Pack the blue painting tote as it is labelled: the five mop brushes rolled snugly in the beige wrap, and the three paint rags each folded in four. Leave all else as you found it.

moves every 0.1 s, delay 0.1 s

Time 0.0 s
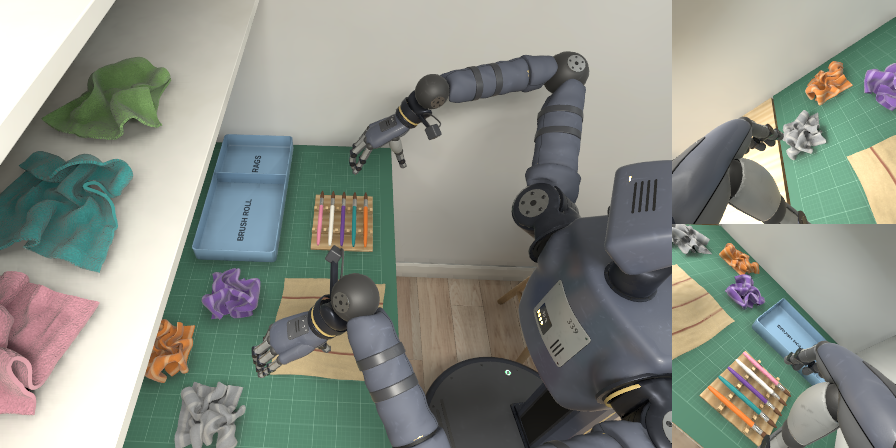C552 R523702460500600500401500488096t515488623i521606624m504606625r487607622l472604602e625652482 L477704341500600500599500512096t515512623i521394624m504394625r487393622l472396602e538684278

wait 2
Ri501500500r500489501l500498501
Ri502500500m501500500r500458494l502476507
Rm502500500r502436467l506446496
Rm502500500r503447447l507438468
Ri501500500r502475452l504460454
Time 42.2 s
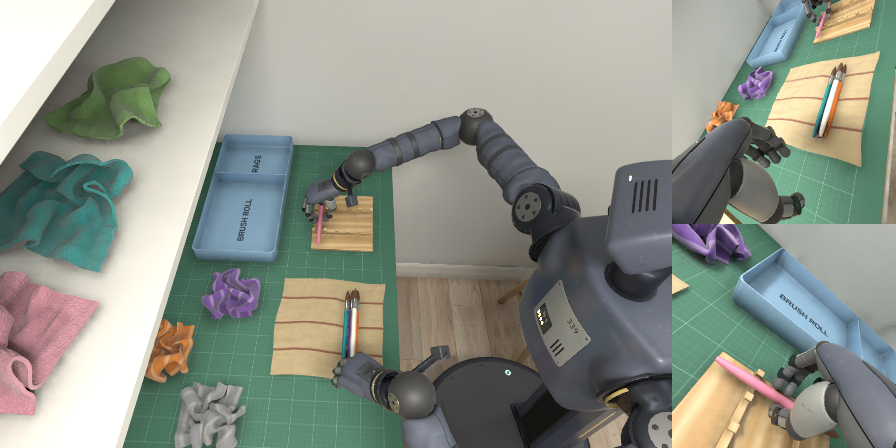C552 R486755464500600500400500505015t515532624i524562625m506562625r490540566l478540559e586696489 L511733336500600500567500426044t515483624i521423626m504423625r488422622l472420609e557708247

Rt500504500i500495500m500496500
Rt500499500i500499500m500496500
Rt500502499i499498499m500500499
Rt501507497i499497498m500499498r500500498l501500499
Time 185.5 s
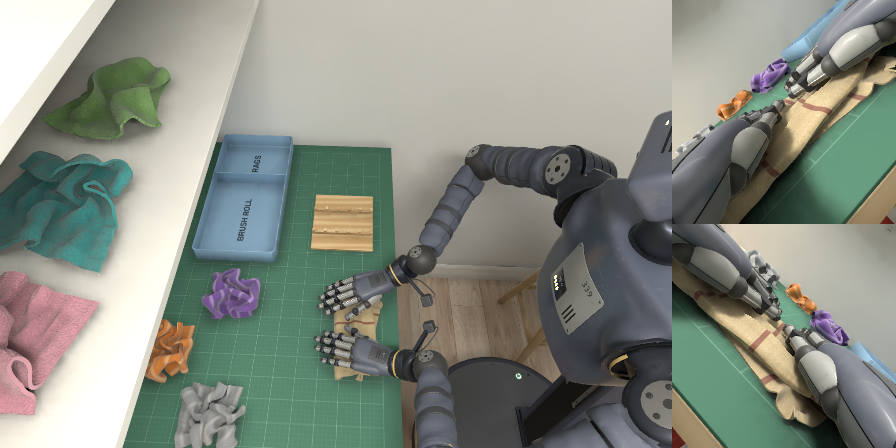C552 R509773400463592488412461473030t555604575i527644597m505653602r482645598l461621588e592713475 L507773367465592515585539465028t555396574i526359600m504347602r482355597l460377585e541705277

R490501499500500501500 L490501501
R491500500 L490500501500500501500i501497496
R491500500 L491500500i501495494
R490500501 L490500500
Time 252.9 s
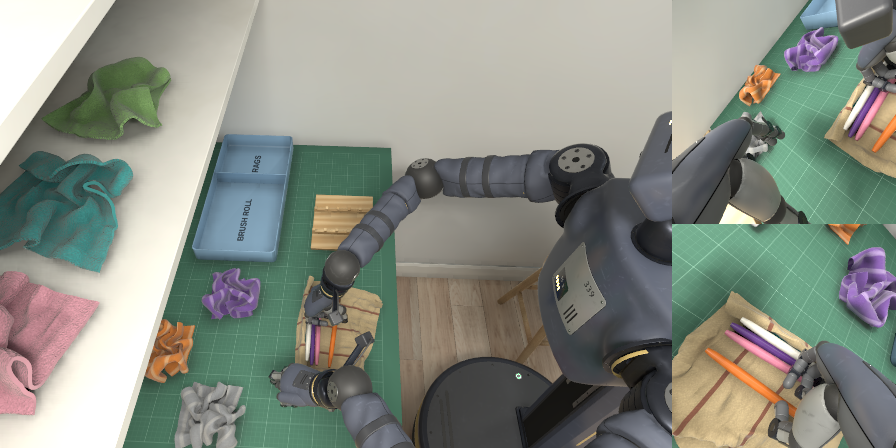C552 R495759383539592496408539507007t517531607i518562608m506543574r490541566l479539560e549700447 L480739335500600500589500454096t515512623i524394624m507394625r490460566l479461560e540671255

R502508502
R502506502
R501505502
R500503502
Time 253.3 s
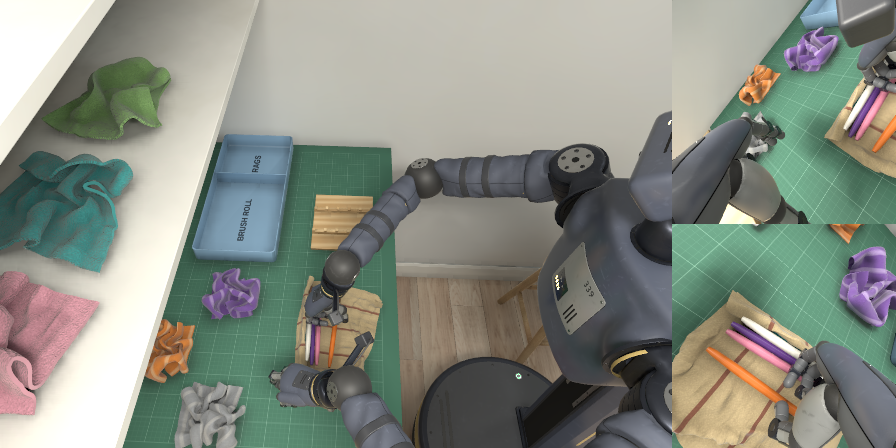C552 R495759383540592496409540507008t517531607i518564608m506543574r490541566l479539560e548700447 L480740335500600500589500454096t515512623i524394624m507394625r490460566l479461560e540671255

R500502502
R500500502e498496501
R500499502i499504501
R501498501500500500500i500501500
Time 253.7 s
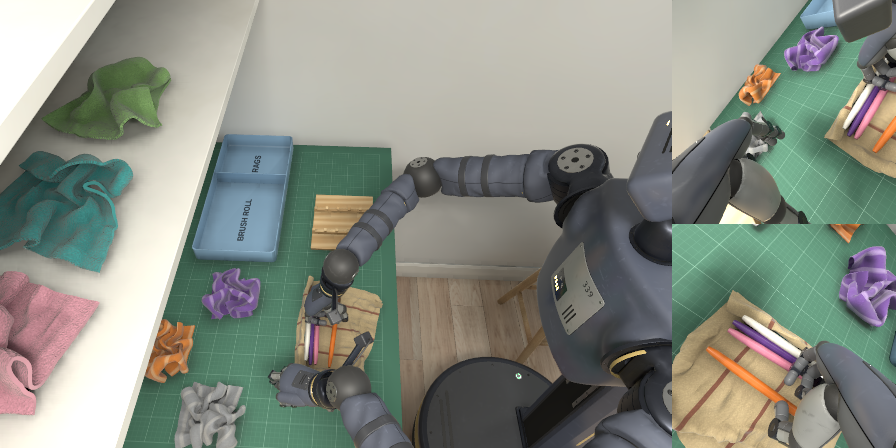C552 R495758384541591497409541507010t517531607i517569610m506543574r490541566l479539560e548699447 L480740335500600500589500454096t515512623i524394624m507394625r490460566l479461560e540671255

R501495501500500503500i500499500
R501495500501501507500i501496499
R502498499502501513500i501495498
R503501499502501516500i501495498
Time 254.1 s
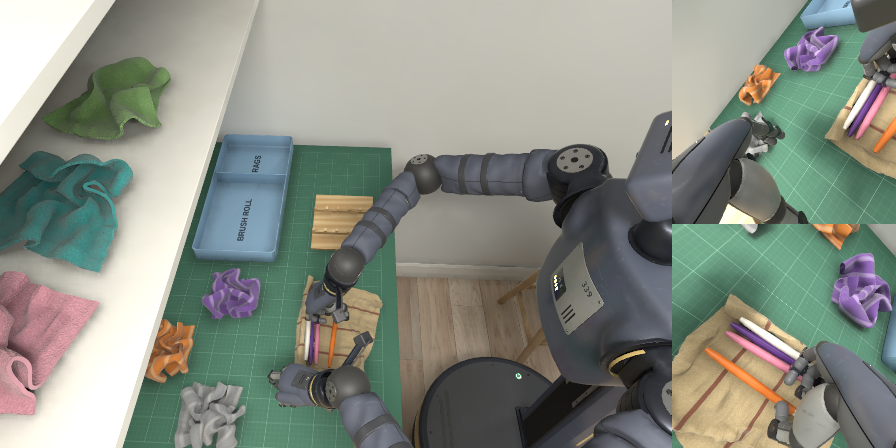C552 R495756384534594497406534508009t517531607i517567610m506543574r490541566l479539560e549698449 L480740335500600500589500454096t515512623i524394624m507394625r490460566l479461560e540671255

R503502499501501517500
R503503499501501517500
R503504499502501518500
R503504499502501517500
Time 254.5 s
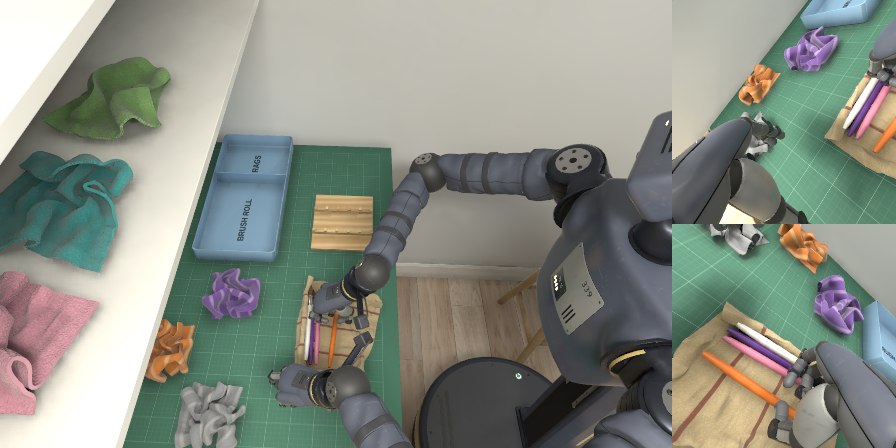C552 R495758384509600500401509510007t517531607i518564608m506543574r490541566l479539560e553701453 L480740335500600500589500454096t515512623i524394624m507394625r490460566l479461560e540671255

R503504499501501516500e508507504
R503504499501501513500
R502505499
R500506500
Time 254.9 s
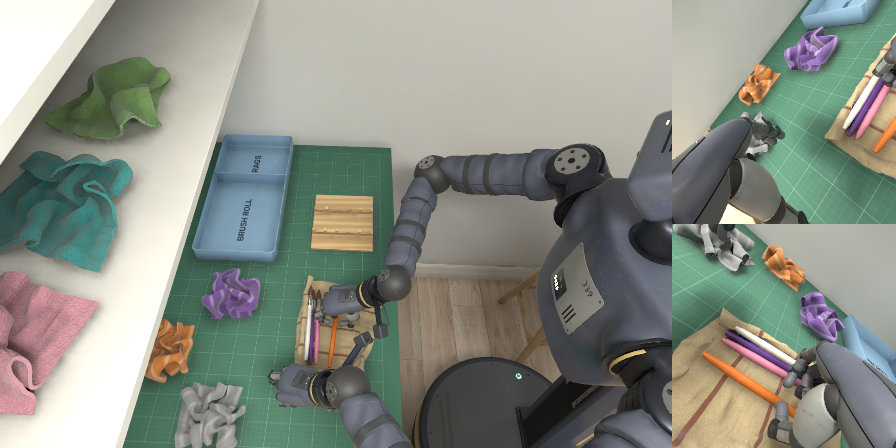C552 R496759383488599502401488512007t517531607i518563608m506543574r490541566l479539560e556704455 L480740335500600500589500454096t515512623i524394624m507394625r490460566l479461560e540671255

R499506500
R500506500
R501505500
R501505500
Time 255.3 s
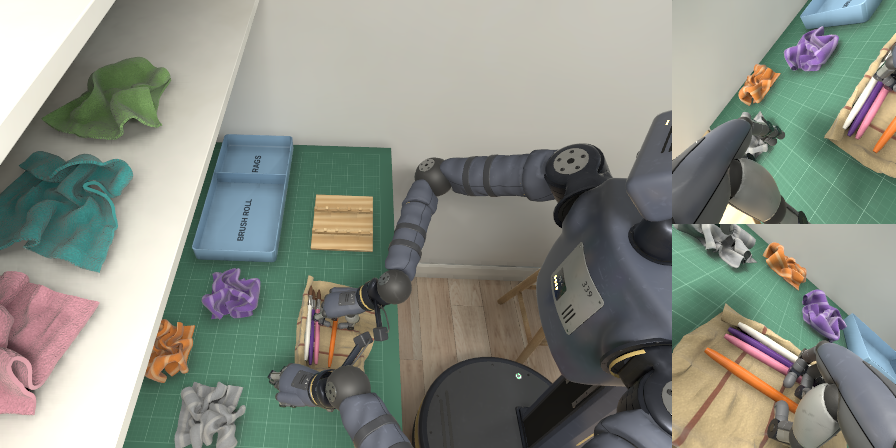C552 R495762383488599502401488512007t517531607i518563608m506543574r490541566l479539560e557706454 L480740335500600500589500454096t515512623i524394624m507394625r490460566l479461560e540671255

R501505500
R502504500500500499500
R502502500500500498500
R502501500499500498500
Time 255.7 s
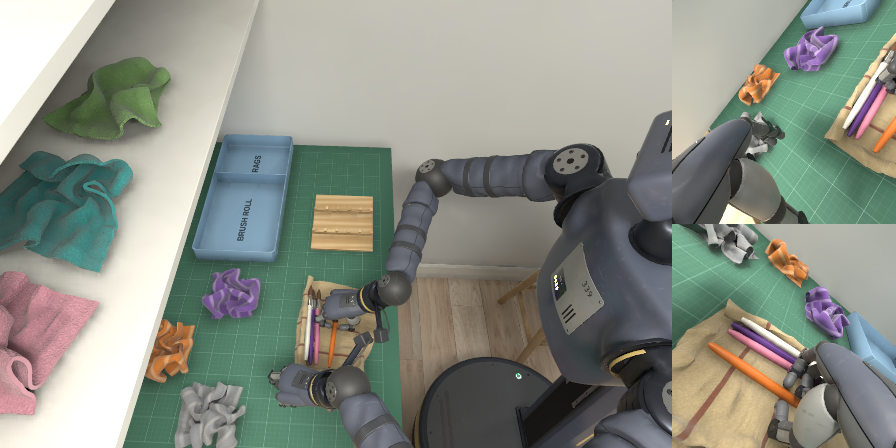C552 R496764383489599502401489511007t517531607i518563608m506543574r490541566l479539560e557707454 L480740335500600500589500454096t515512623i524394624m507394625r490460566l479461560e540671255

R503500500499500498500
R503500500500500497500
R503500499500500497500
R502501499500500497500
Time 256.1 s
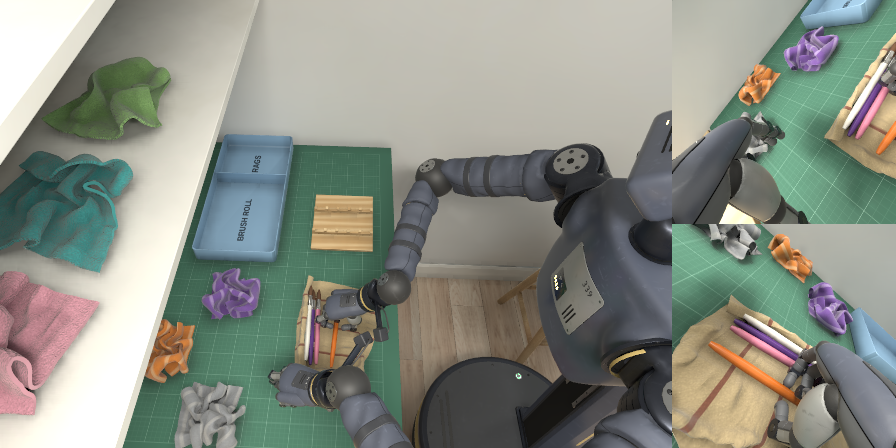C552 R497764383493600501401493511007t517531607i518563608m506543574r490541566l479539560e557707454 L480740335500600500589500454096t515512623i524394624m507394625r490460566l479461560e540671255

R503501500500500497500
R502501500499500496500
R502501500499500496500
R502501500500500497500
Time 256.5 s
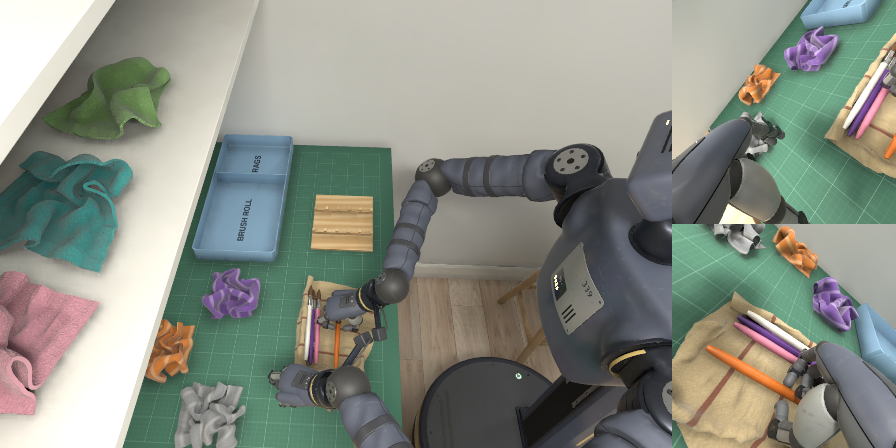C552 R499764383498600500401498512007t517531607i518563608m506543574r490541566l479539560e557706454 L480740335500600500589500454096t515512623i524394624m507394625r490460566l479461560e540671255

Rt500498499i500499499
Rt500501499i500496499m500500499r500500499l500500499
Rt500502498i500495498m500500497r500500497l501500497
Rt500501500i500501500m500501500r500500501l500501500
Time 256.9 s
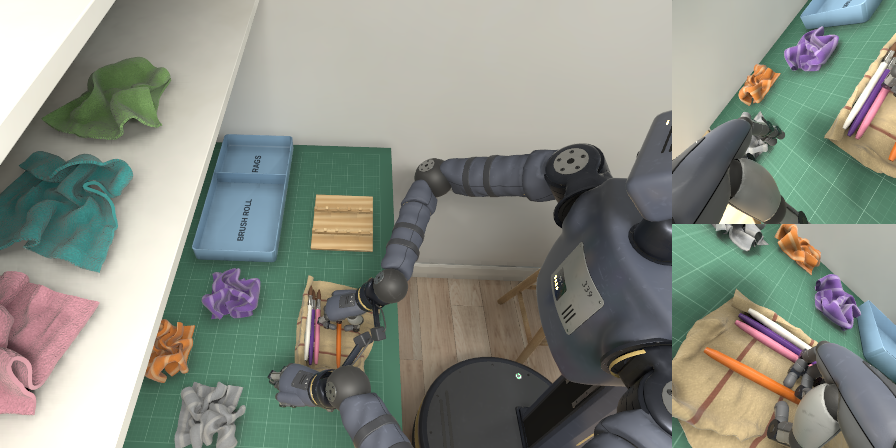C552 R499764383500600500401500512007t517531606i518562607m506543574r490541565l479539559e557706454 L480740335500600500589500454096t515512623i524394624m507394625r490460566l479461560e540671255

Rm500500501r500500501l500500501
Ri500503501
Rt500499501i500501501
hold
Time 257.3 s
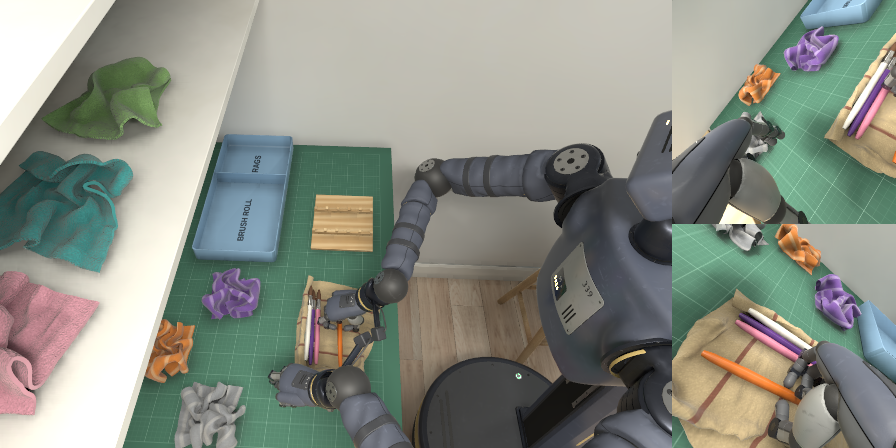C552 R499764383500600500401500511007t517531606i518563607m506543574r490540566l479539560e557706454 L480740335500600500589500454096t515512623i524394624m507394625r490460566l479461560e540671255

Rt500501500i500499500
Rt500505500i500495500
hold
Ri500495500
Rt500498500i500499500
Rt500500499i500497499m500500499l500500499
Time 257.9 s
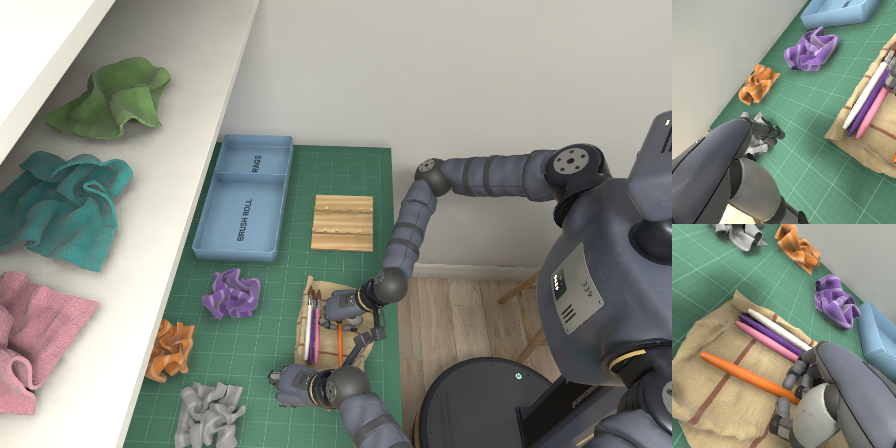C552 R499764383500600500401499512002t517535607i518560608m506543574r490540566l478539560e557706454 L480740335500600500589500454096t515512623i524394624m507394625r490460566l479461560e540671255

Rt501502498i501496498m500500497r500500497l501500497
hold
Ri501496498m500500497
Rt500503499m500500497r500500497l501501497
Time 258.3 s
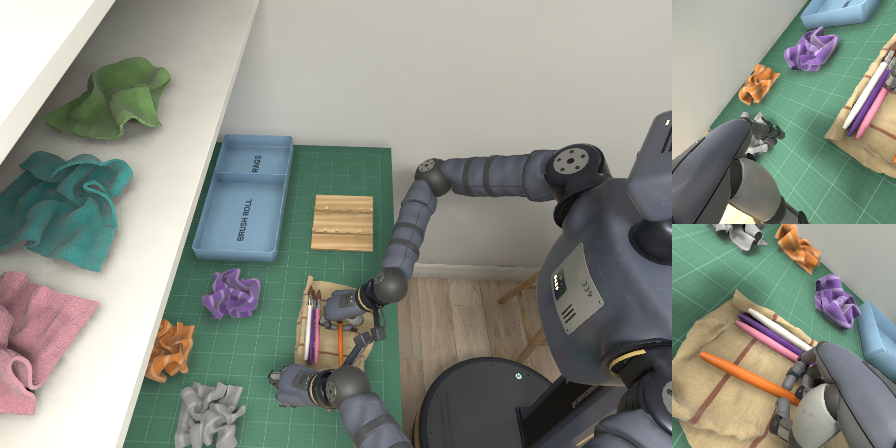C552 R499764383500600500401500512001t518535606i519558607m506543572r490540564l479539557e557706454 L480740335500600500589500454096t515512623i524394624m507394625r490460566l479461560e540671255

Rm500500497
Rm500500497r500500497
R500498500m500500497r499500497l500500498
R500494500i500496499m500500497l500501498
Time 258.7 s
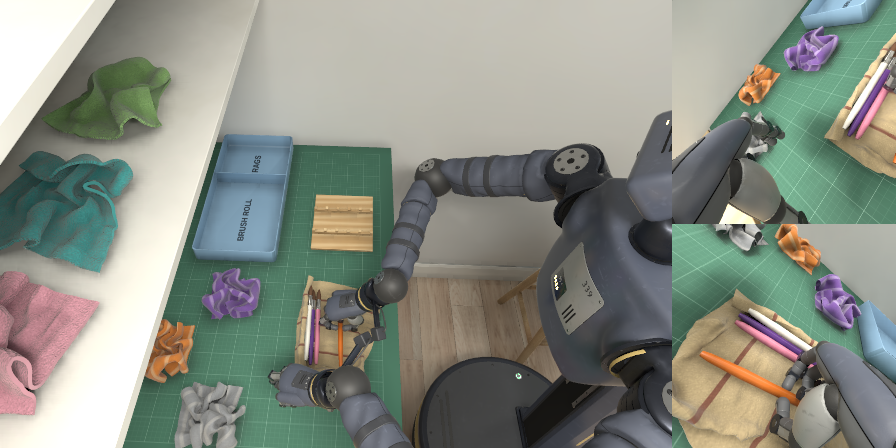C552 R499764383500600500401500512001t518535606i519558607m506543568r491540561l480540554e557706454 L480740335500600500589500454096t515512623i524394624m507394625r490460566l479461560e540671255

R500491500
R500491500m500501498r500501499l500501499
R498492500500500502500
R495492501500500504500
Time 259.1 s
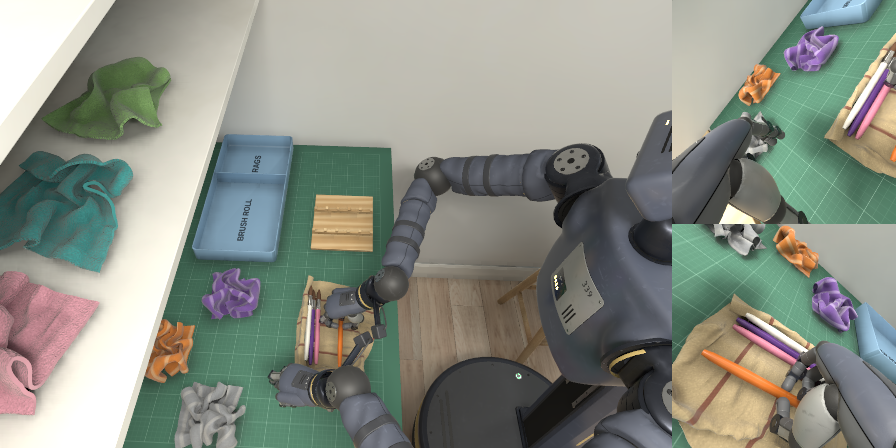C552 R499762383500600500401500512001t518535606i518557608m506544565r490541558l479541553e556705454 L480740335500600500589500454096t515512623i524394624m507394625r490460566l479461560e540671255

R492494502501500507500t500504498i501496498r500501499e498497501
R489497502501500509500e499498500
R488499501501500510500
R489499502501500510500
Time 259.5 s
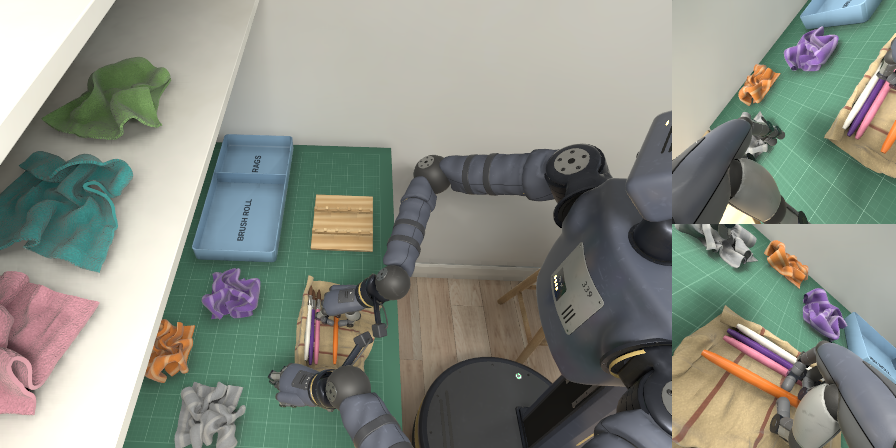C552 R495759383490600501401490511001t518535606i519557608m506544564r490542558l479541552e556704455 L480740335500600500589500454096t515512623i524394624m507394625r490460566l479461560e540671255

R489499502501500510500
R489499502501500510500
R490499501501500509500
R490499501501500507500
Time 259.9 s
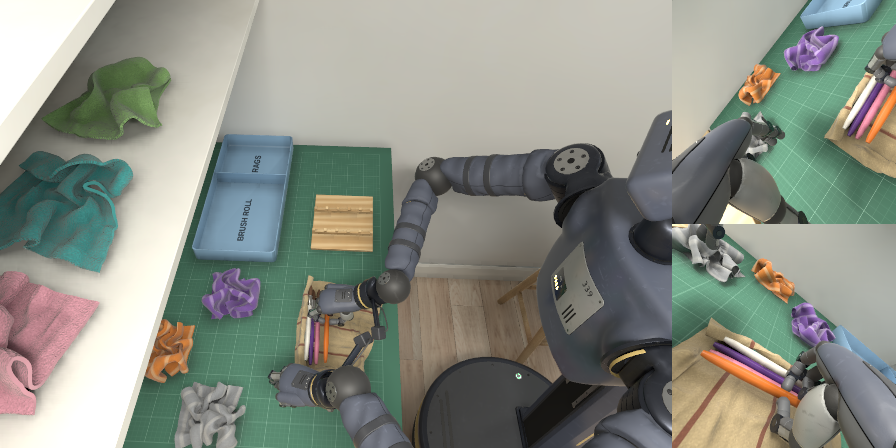C552 R490759384476597503404475511001t518535606i519557608m506544564r490542557l479541552e557706454 L480740335500600500589500454096t515512623i524394624m507394625r490460566l479461560e540671255

R491500501
R493501501500500501500
R493501501
R493500501
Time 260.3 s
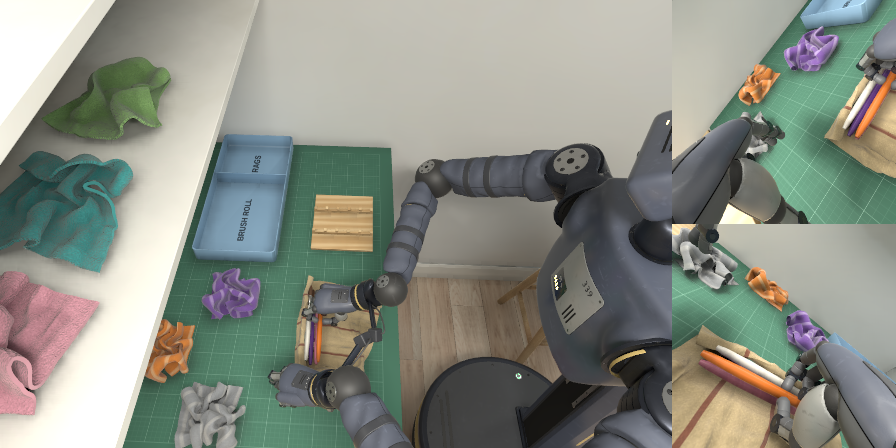C552 R486759385470595504405469511001t518535606i519557608m506544564r490542557l479541552e557707454 L480740335500600500589500454096t515512623i524394624m507394625r490460566l479461560e540671255

R495500500
hold
hold
hold
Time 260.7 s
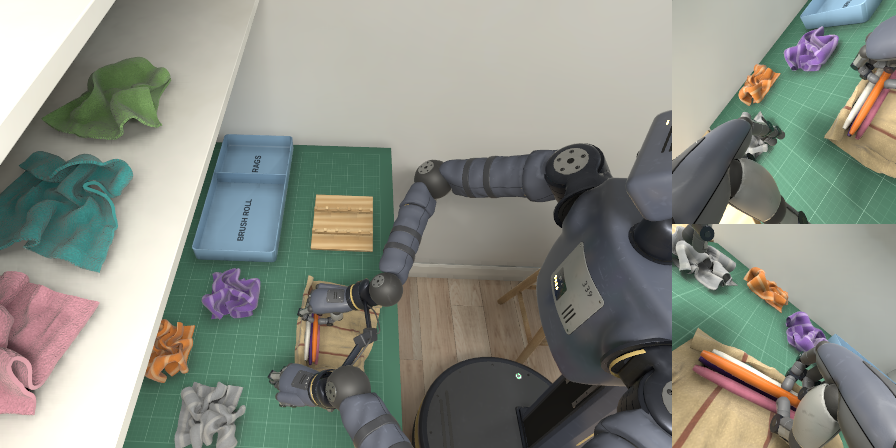C552 R484759385469595504405469511001t518535606i519557608m506544564r490542557l479541552e556707453 L480740335500600500589500454096t515512623i524394624m507394625r490460566l479461560e540671255

R500501500
R499502500
hold
hold
R500500500
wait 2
Rt500502500i500498499
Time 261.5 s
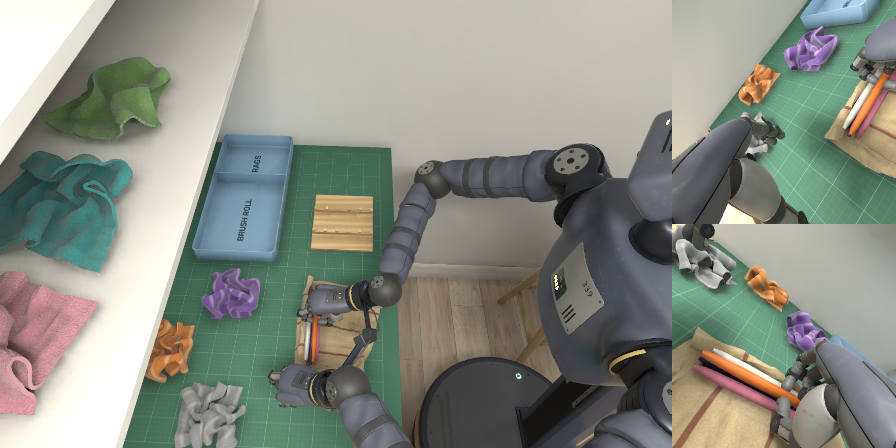C552 R483759385469595504405469511001t518535606i519557608m506544564r490542557l479541552e556707453 L480740335500600500589500454096t515512623i524394624m507394625r490460566l479461560e540671255

Rt501500500i500499500
Rt500498500i500502500
Rt500497500i500503500
Rt500497501i500503500
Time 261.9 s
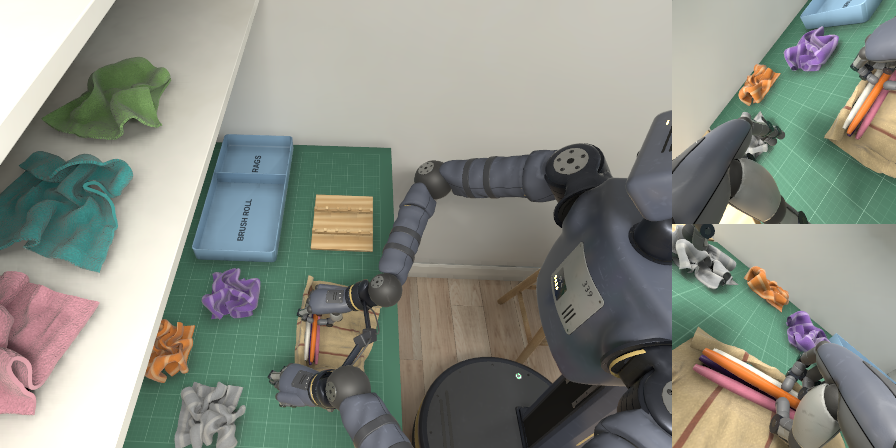C552 R483759385469595504405469511002t518534606i519557608m506544564r490542557l479541552e556707453 L480740335500600500589500454096t515512623i524394624m507394625r490460566l479461560e540671255

Rt500499500i500504500m500499503r500500502l500499502
Rm500500506r500497503
Rm500499507r500499506l500499505
Ri499500500m500500506l500499504
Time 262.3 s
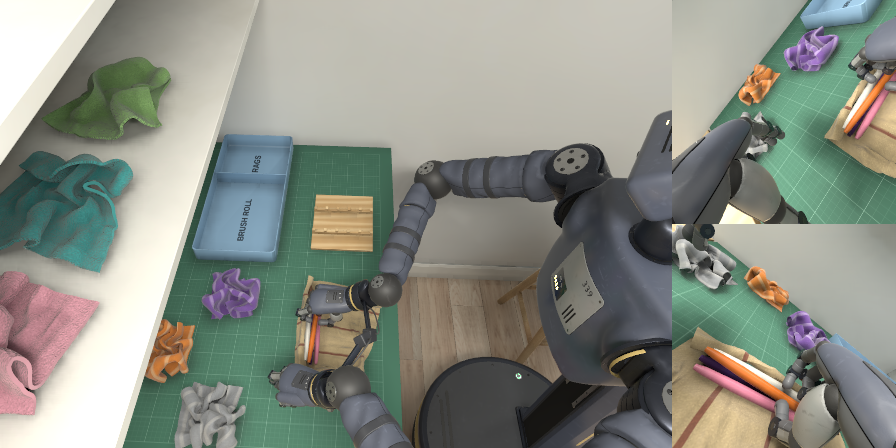C552 R483759385469595504405469511005t518532606i519562608m506544567r490541559l479540554e556707453 L480740335500600500589500454096t515512623i524394624m507394625r490460566l479461560e540671255

Rm500500504l500499504
Rr500500502l501499502
Rr500500502l501500502
Rm500500501
R500498500
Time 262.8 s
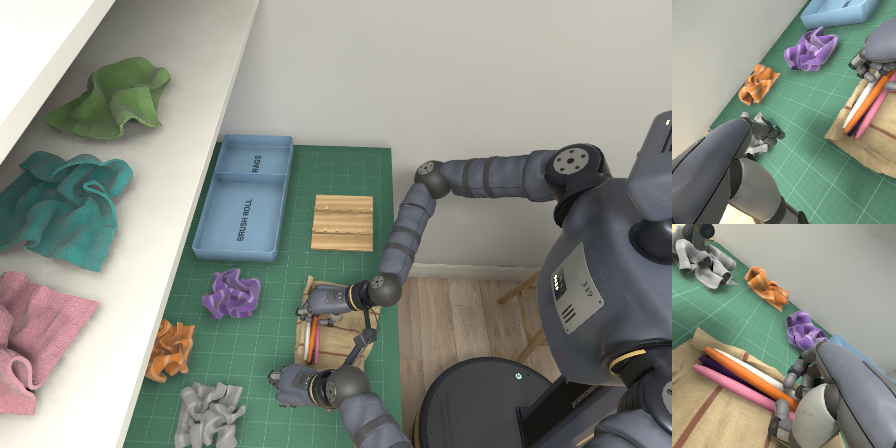C552 R483759385469595504405469511005t518532606i518562608m506544573r490540565l479539559e556707453 L480740335500600500589500454096t515512623i524394624m507394625r490460566l479461560e540671255

R500494500r500500501
R500492500e497494502
R500491500
R500491501
